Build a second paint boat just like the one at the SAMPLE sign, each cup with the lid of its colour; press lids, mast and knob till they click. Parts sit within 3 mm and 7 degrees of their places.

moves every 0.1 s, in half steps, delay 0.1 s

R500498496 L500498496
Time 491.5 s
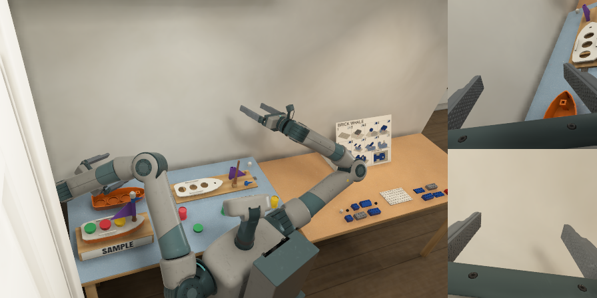C539 R558715595434508575574523563128e675753543 L420768533549527583572541444128e463712476

R500496496 L500496496
R500492496e500494502 L500492496e498496502
R500482496e500486502 L500484498e498488502
R500474496e500476502 L500474498e498478502
R498466496e498468502 L500466498e498470502
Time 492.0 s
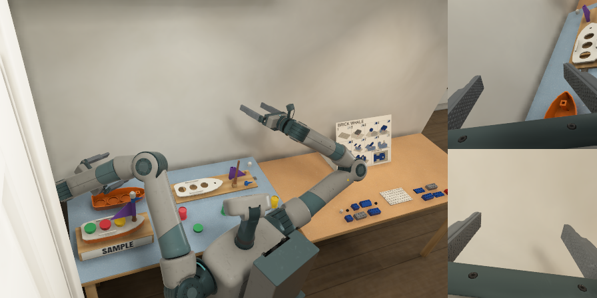C539 R558713595434509575574523563128e675751543 L420766533549528583572541444128e463710476

R498456496e500458502 L500458496e498460502
R500448496e498450502 L500448496e498452502
R500438496e500442500 L500440496e498446500
R500432496e500434496 L498432498e500442498
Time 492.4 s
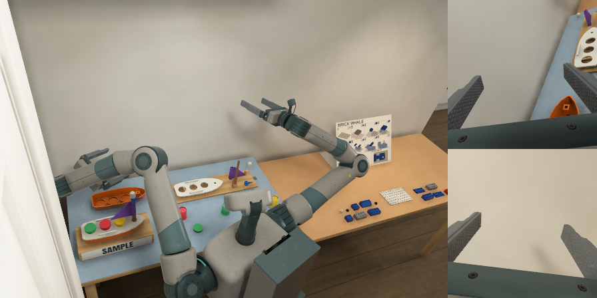C539 R558707595434509575574523563128e675746543 L420760533549528583572541444128e463705476

R500430498e500430494 L500430498e502442498
R500432498e500432494 L498432498e500442500
R500436496e500438498 L500438496e500444502
R500440496e500442502 L500442496e498444502
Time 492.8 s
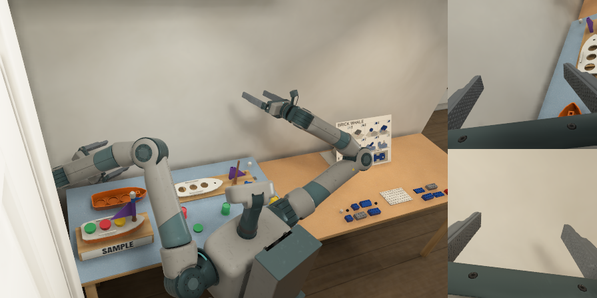C539 R558697595434509575574523563128e675735542 L420749533549528583572541444128e463695476

R500438496e498440502 L500440496e498444502
R500436496e498440502 L500438496e498442500
R500438496e498442502 L500440496e498444502
R500438496e500442502 L500440496e498444500
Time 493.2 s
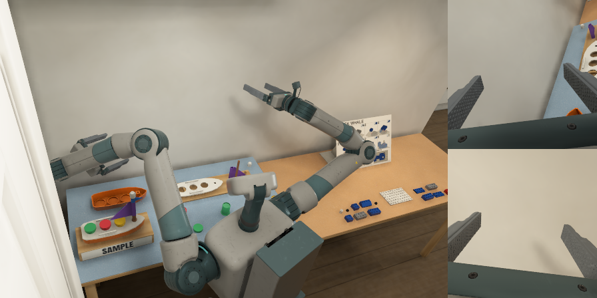C539 R558686595434509575574523563128e675724542 L420739533549528583572541444128e463684476

R498442496e500444502 L500442498e498446502
R498442496e500444502 L500442498e498446502
R498440496e500442500 L498440498e498446502
R500440496e500442500 L498440496e498446502
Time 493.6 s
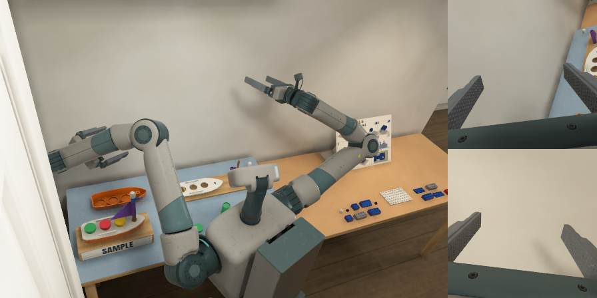C539 R558678595434509575574523563128e675715542 L420730533549528583572541444128e463675476

R500440496e500444502 L500442496e498446502
R500442496e500446502 L500444496e498446502
R500442496e500446502 L500444496e498446502
R500444496e500444502 L500444496e498446502
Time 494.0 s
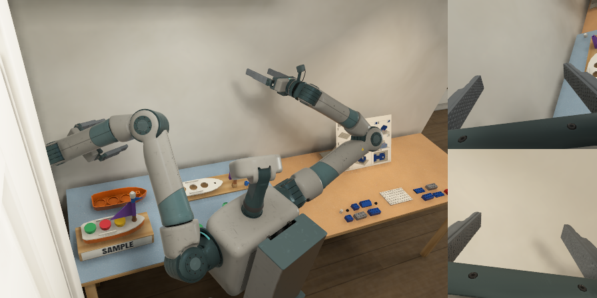C539 R558669595434509575574523563128e675706542 L420721533549528583572541444128e463666476

R500440496e500442500 L500440496e498444502
R500440496e500442502 L500440496e498444502
R500436496e498438500 L500436496e498442500
R500438496e498440502 L500438496e498444502
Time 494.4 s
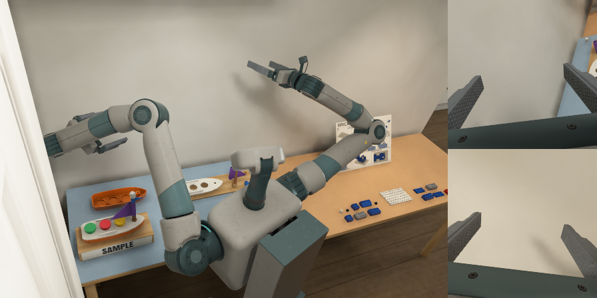C539 R558660595434509575574523563128e675697542 L420712533549528583572541444128e463657476

R500436496e498438500 L500438496e498444500
R498440496e498442502 L498440496e498446502
R498442496e498444502 L498444498e498446502
R498442496e500444502 L498442498e498446502
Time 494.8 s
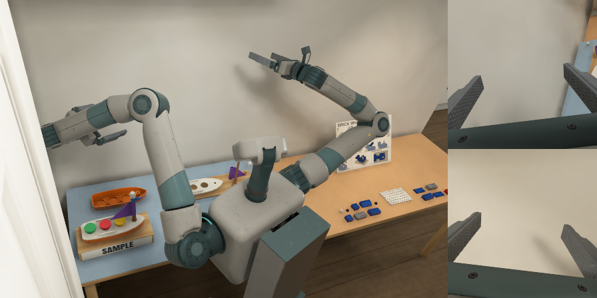C539 R558651595434509575574523563128e675688542 L420703533549528583572541444128e463648476

R500440496e500444502 L500442496e498446502
R500442496e500446502 L500444496e498446502
R500442496e500446502 L500444496e498446502
R500440494e500444502 L500442496e498446502
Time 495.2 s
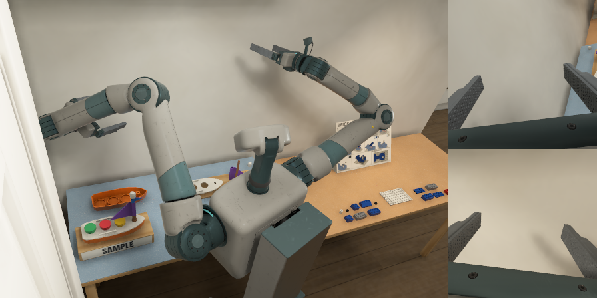C539 R558642595434509575574523563128e675679542 L420694533549528583572541444128e463639476

R500442496e500444502 L500442496e498446502
R500442496e500444502 L500442496e498446502
R500440496e500442500 L500440496e498444502
R500440496e498442502 L500440496e498444502
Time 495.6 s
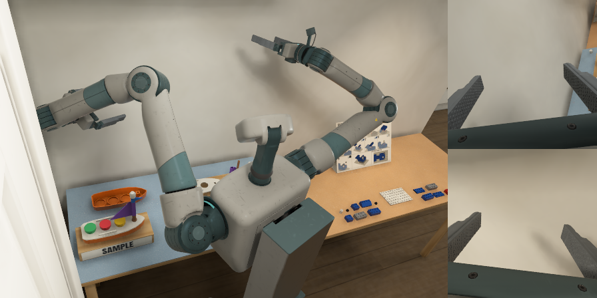C539 R558633595434509575574523563128e675671542 L420686533549528583572541444128e463630476

R500438494e498440502 L500440496e498444502
R500440494e498442502 L500440496e498444502
R498442494e498444504 L500444496e496446502
R498448496e498452506 L498450496e496448504
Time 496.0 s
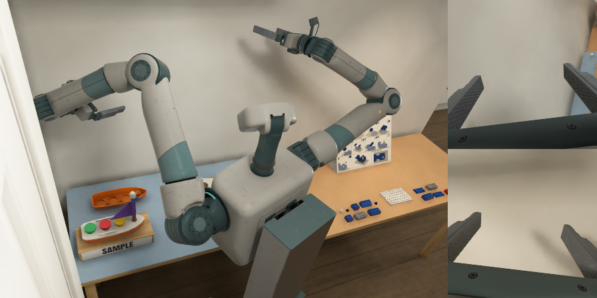C539 R558625595434509575574523563128e675664542 L420678533549528583572541444128e463624476

R498456496e497460508 L498458496e494456506
R500466496e500470506 L498466496e496466504
R500476496e500478504 L500476496e498478504
L500484496
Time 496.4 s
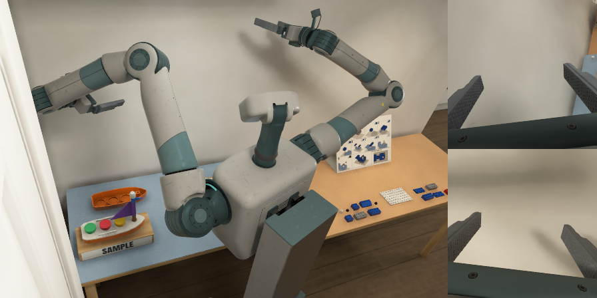C539 R558619595434509575574523563128e675656543 L420671533549528583572541444128e463615476

hold
hold
hold
hold
hold
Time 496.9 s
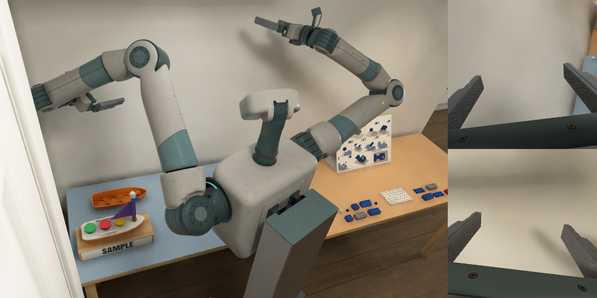C539 R558618595434509575574523563128e675655543 L420670533549528583572541444128e463614476

hold
R498496496
R494494498502498502500
R490492501504498506500
R486490505505496510500
R481488509507494513500
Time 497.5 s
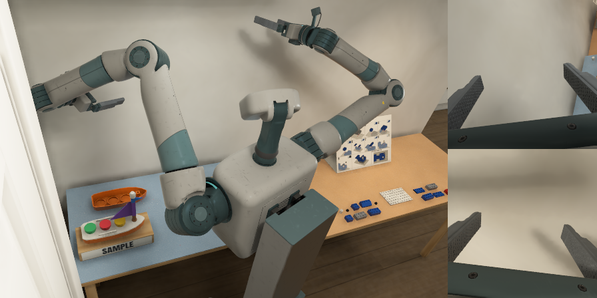C539 R557617596433506574573524564128e675656544 L420670533549528583572541444128e463614476

R479486511509492515500
R475484512511490519500
R473484512511488521500e483550539
R473484512512488523500e481556541
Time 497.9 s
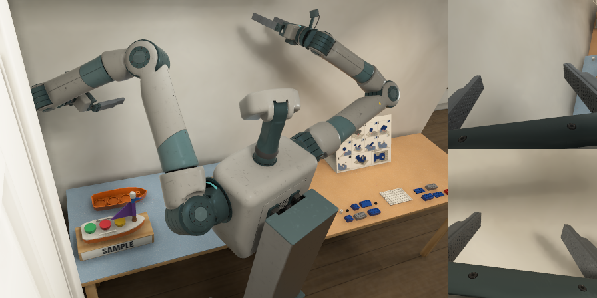C539 R553615598430497571568528568128e673661548 L420670533549528583572541444128e463614476

R473484512514486525500e481564541
R475486512516486527500e479572541
R477488508518484529500
R481492507518482531500
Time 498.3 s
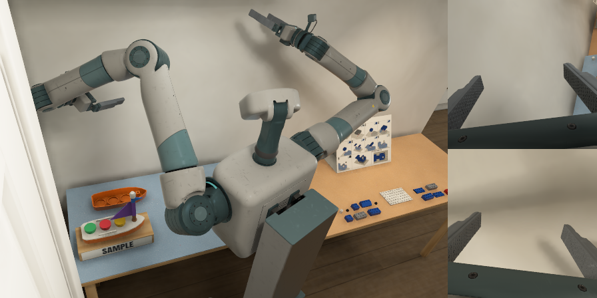C539 R550614601427484566560530574128e671669553 L420670533549528583572541444128e463614476

R486498503518482531500
R490506499520482531500e480600521
R496514494520482530500e485608515
R503524488522482528500e488614505
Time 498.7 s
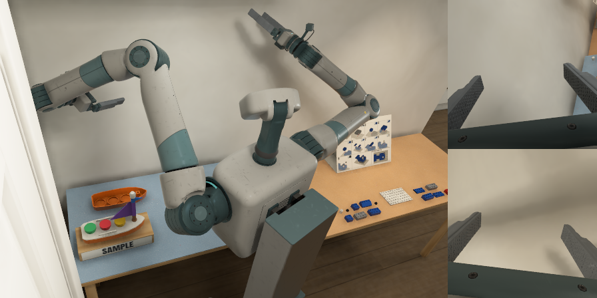C539 R547614602425465556547532582128e668683558 L420670533549528583572541444128e463614476

R509534483522482526500e486622497
R514548477524482524500e489626485
R516562473525484520500e494628473
R518576467525486514500e495630462
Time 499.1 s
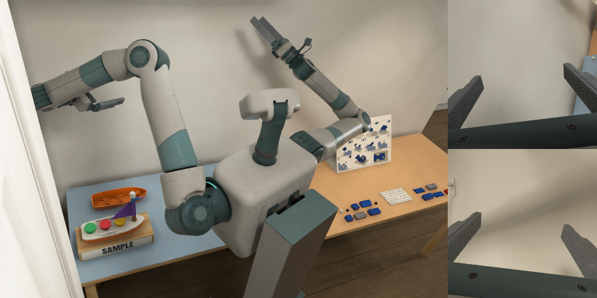C539 R549619600426449544535527590128e666701558 L420670533549528583572541444128e463614476

R519590463524488508500e493628451
R519602459524490502500e498628438
R515618455522492496500e501624426
R513632453521494489500e504618414
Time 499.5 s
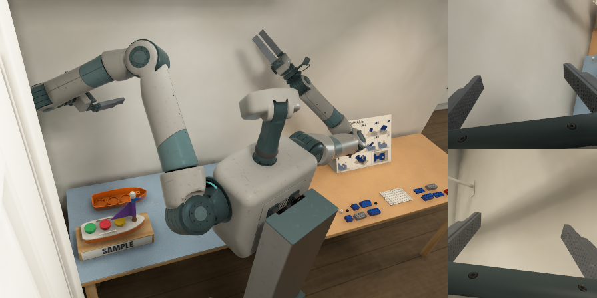C539 R552636595426440531528515595128e666726548 L420670533549528582572541443128e463614476

R509646453517496483500e507610402
R507658452514498477500e510602392
R505672454510500469500e510590382
R505684456507502462500e513580375
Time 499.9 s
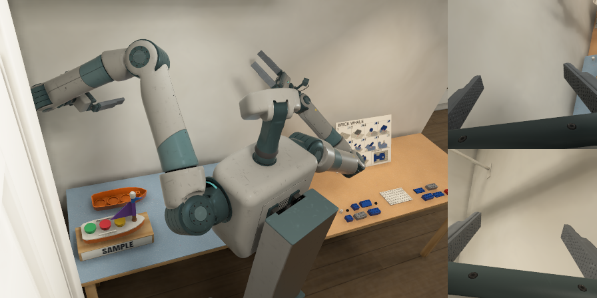C539 R553660588420446525528504596128e667743531 L420670533549528582572541443128e463614476

R507694458503504456500e513568369
R511702461497506452500e514556365
R519708463494508449500e514544363
R527712464488508445500e516532363
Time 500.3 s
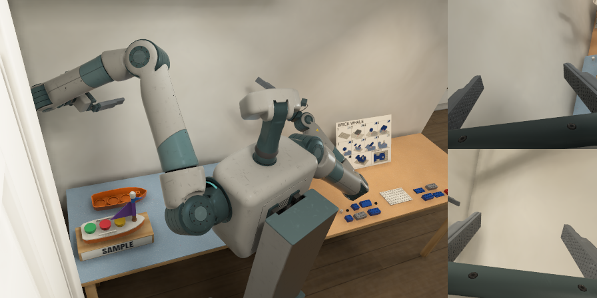C539 R555691582410466528531497595128e669754510 L420670533549528583572541443128e463614476

R537714465484510443500e516520365
R547712463480512442500e513510369
R559708462478514442500e513500371
R569700459476516442500e513492375
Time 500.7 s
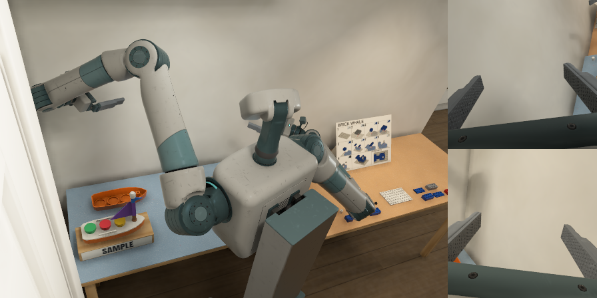C539 R561725577407496535536496593128e670757488 L420670533549528583572541444128e463614476

R579690456474516444500e510486382
R588678452472518446500e508482388
R592664450472518448500e505478396
R594648449471518452500e503476406
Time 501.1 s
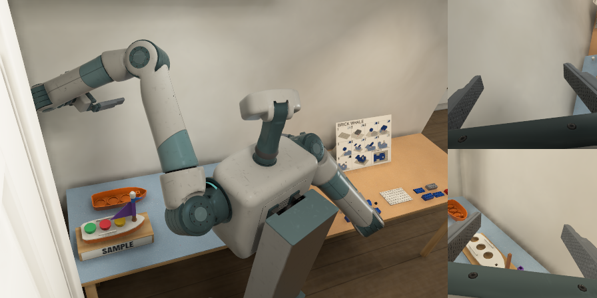C539 R574754570414528542543498590128e671756468 L420670533549528583572541444128e463614476

R594632449473518456500e500474414
R592616448475518460500e499476424
R588600450476516464500e499476432
R580584452480514469500e498478442
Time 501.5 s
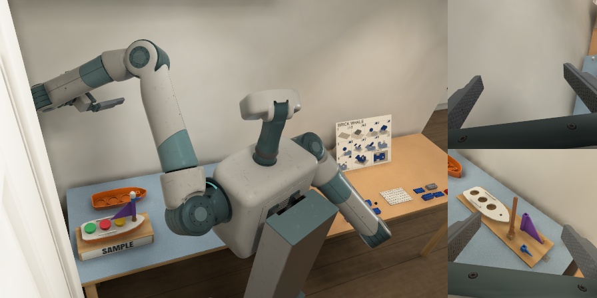C539 R587772563425549544551500586128e670753458 L420670533549528583572541444128e463614477

R569566457482512473500e499480454
R557552464486510477500e499484464
R544538471489508483500e498488474
R530524480493506487500e499492484
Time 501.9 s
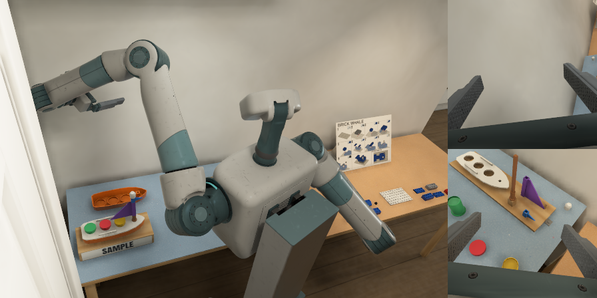C539 R598783556437564543557500582128e670749448 L420670533549528583572541444128e463614477

R517512487e501496492
Re500500498
hold
hold
